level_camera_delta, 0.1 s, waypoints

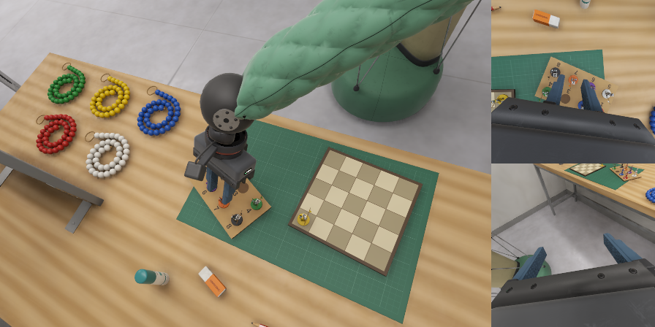R -127 463 910, 41 52 -75, -85 -9 -52, 110. L -154 528 189, -31 89 -33, -74 0 67, 33. Camera 607, -17 89 42, 98 19 0

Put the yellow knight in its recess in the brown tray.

R500500499 L546488491501500499500
